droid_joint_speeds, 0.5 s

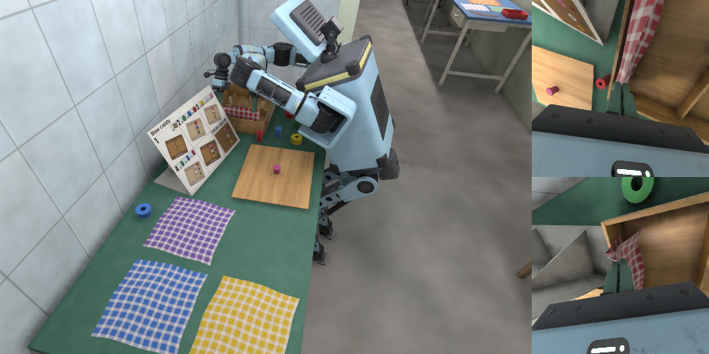R joints 121 0 -91 48 110 -77 37, 617 67 124, -6 38 -92, 14 -91 -39, 2. L joints 139 4 -111 94 110 -93 92, 441 38 123, -6 37 -93, 15 -91 -37, 2. Torso joints 373. Base. Camera -92 1253 912, 26 -68 -68, -93 -38 3

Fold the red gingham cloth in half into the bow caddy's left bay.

[-0.03, 0.07, 0.00, 0.06, -0.02, 0.02, -0.01, 0.99, -0.02, -0.08, -0.04, -0.08, 0.01, 0.04, 0.00, 1.00, 0.000, 0.000, 0.000, 0.000]
